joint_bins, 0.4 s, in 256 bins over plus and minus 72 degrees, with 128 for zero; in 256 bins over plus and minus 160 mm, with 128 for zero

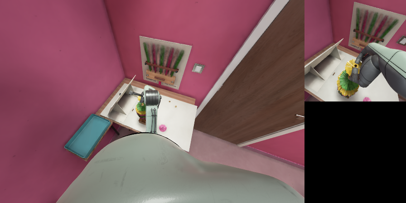R joints 16 9 139 8 -105 28, 544 -58 386, 21 33 -92, 86 -52 1, 6, tips 23 39 128, 24 74 130, 8 54 76, -14 52 68. Torso joints 803. Base. Head -14 55. Camera 99 -17 972, 56 -14 -82, -24 -97 0

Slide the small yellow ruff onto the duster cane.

127 127 129 127 127 128 6 127 124 129 127 130 129 128 128 128 128 128 128 128 128 128 128 128 128
